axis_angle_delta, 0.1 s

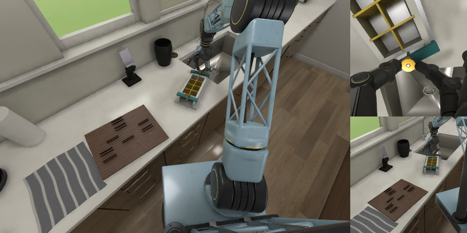R 821 -72 1019, 0 0 -100, 87 49 0, 25, tips 0 -25 176, 30 106 171, 0 22 178, -30 105 172. Camera 11 195 1675, 55 -6 -83, -11 -99 0

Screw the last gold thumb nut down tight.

position: -0.1 0.1 -0.1; rotation: 0.00 0.00 -1.00 25.0; gripper: 1.0; thumb: 0.0 0.5 -0.1; index: 0.0 -0.5 0.2; middle: 0.0 -0.7 -0.3; ring: 0.0 -0.2 0.1
